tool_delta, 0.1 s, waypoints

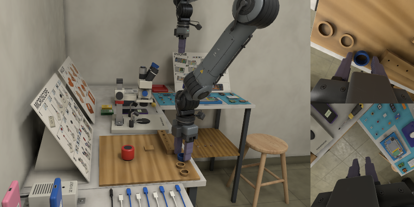R 153 179 1524, 0 100 1, 34 0 94, 17. L 125 482 912, 0 100 0, -51 0 86, 48. Base. Camera 515, 2 31 95, 100 -5 0

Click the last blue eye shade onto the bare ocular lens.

R500500500500500500500 L501499511499501500500 B500500501
